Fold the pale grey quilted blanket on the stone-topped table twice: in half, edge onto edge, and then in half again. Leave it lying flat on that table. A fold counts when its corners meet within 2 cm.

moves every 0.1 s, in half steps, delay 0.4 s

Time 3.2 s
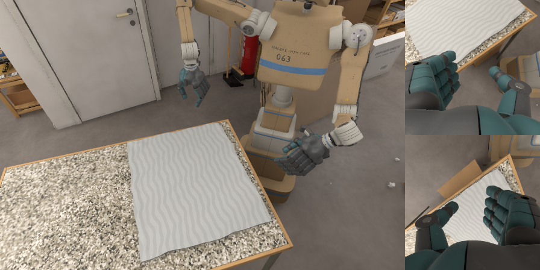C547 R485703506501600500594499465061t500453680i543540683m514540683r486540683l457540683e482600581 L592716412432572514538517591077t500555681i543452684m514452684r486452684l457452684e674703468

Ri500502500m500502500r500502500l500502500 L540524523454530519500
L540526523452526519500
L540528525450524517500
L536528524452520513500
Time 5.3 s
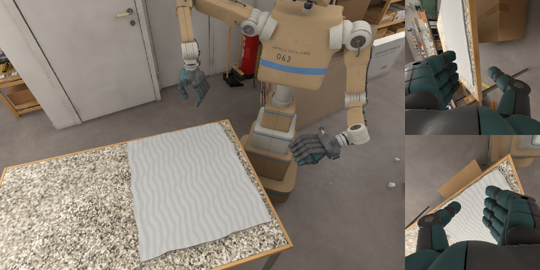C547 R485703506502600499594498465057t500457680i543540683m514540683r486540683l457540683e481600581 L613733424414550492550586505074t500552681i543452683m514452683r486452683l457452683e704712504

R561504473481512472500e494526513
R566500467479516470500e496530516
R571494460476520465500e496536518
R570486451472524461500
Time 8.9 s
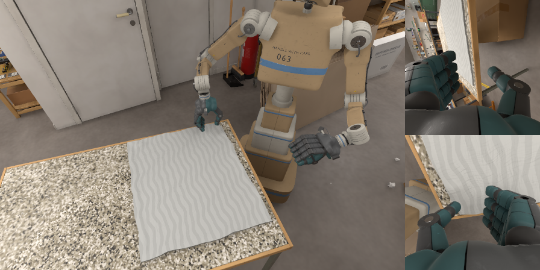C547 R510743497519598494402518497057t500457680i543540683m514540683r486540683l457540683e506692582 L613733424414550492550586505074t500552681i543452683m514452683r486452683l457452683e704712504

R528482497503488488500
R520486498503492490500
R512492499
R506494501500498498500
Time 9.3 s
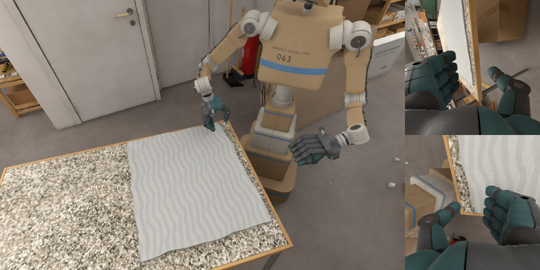C547 R521738496533594503407533485057t500457680i543540683m514540683r486540683l457540683e508697574 L613733424414550492550586505074t500552681i543452683m514452683r486452683l457452683e704712504

R502496502
hold
hold
hold
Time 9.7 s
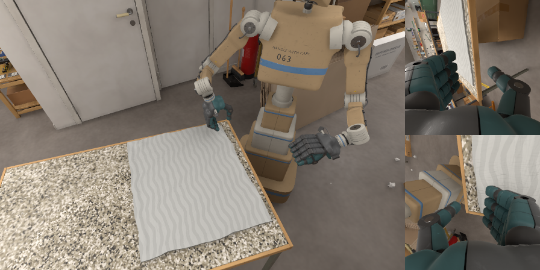C547 R524737496537593506409538482057t500457680i543540683m514540683r486540683l457540683e508698571 L613733424414550492550586505074t500552681i543452683m514452683r486452683l457452683e704712504

hold
R502496502
R504494502
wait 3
R504516504500496504500
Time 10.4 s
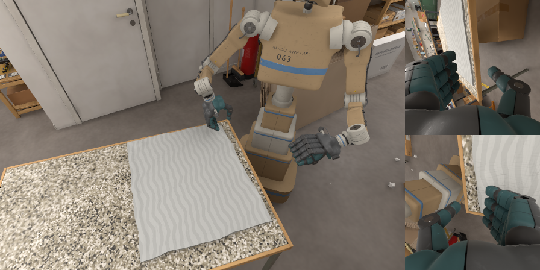C547 R524737496537593506409538482057t500457680i543540683m514540683r486540683l457540683e508697571 L613733424414550492550586505074t500552681i543452683m514452683r486452683l457452683e704712504

R503536506499494508500
R505544507497494510500
R504542504497494510500
R502538504
R502532502500500504500
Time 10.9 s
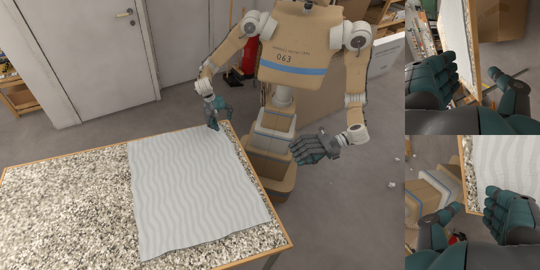C547 R524739497535593506409536480057t500457680i543540683m514540683r486540683l457540683e512700572 L613733424414550492550586505074t500552681i543452683m514452683r486452683l457452683e704712504

R502518500
hold
hold
hold
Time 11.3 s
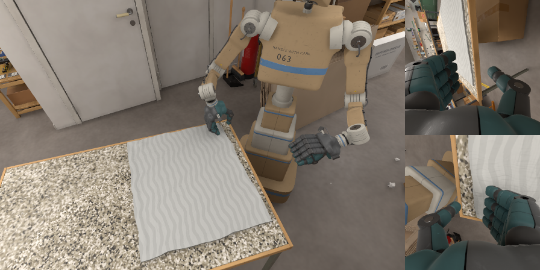C547 R524749497531595506408531477057t500457680i543540683m514540683r486540683l457540683e520705572 L613733424414550492550586505074t500552681i543452683m514452683r486452683l457452683e704712504

hold
R500500502
hold
R502502502
hold
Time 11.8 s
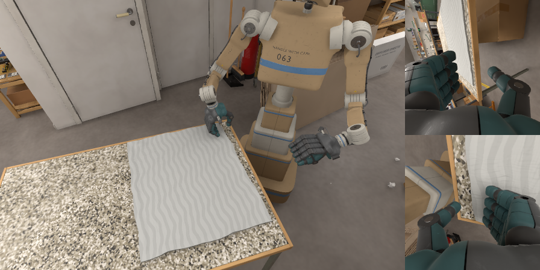C547 R524751497530595506408530477057t500457680i543540683m514540683r486540683l457540683e521706572 L613733424414550492550587505074t500552681i543452683m514452683r486452683l457452683e704712504

R502500502
R502500500
hold
hold
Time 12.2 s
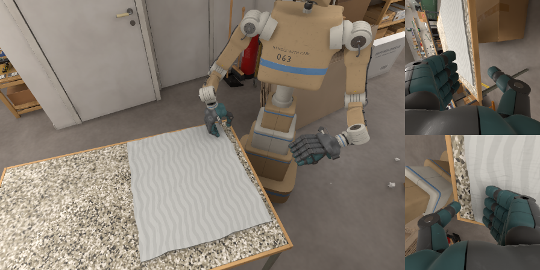C547 R524751497530595506408530477057t500457680i543540683m514540683r486540683l457540683e521706572 L613733424414550492550587505074t500552681i543452683m514452683r486452683l457452683e704712504

hold
R502498502
R502500502
hold
R500502502
hold
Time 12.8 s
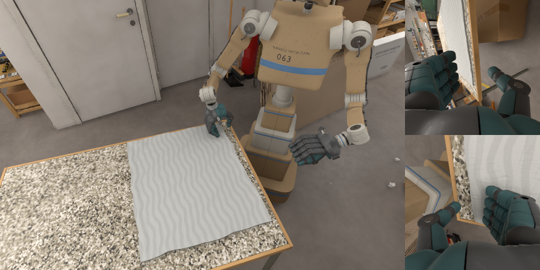C547 R524752497530595506408530477057t500457680i543540683m514540683r486540683l457540683e521706572 L613733424414550492550587505074t500552681i543452683m514452683r486452683l457452683e704712504

R502502500
hold
hold
R502500500
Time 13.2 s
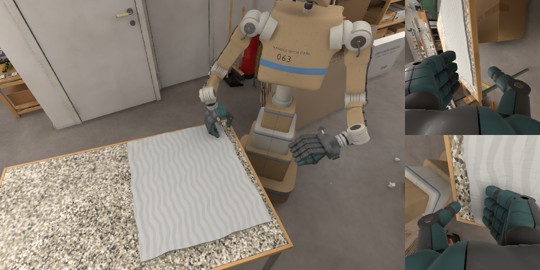C547 R524753497530595506408530477057t500457680i543540683m514540683r486540683l457540683e522706573 L613733424414550492550587505074t500552681i543452683m514452683r486452683l457452683e704712504

R507500491500502496500
R513498477501506494500
R519498460501510490500
R522498448499514488500
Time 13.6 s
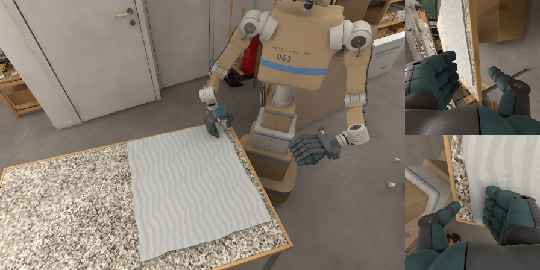C547 R524753497529595506407530477057t500457680i543540683m514540683r486540683l457540683e522706572 L613733424414550492550587505074t500552681i543452683m514452683r486452683l457452683e704712504

R529498437499516488500
R534500429499518488500
R536500426499516490500
R536500426499516494500
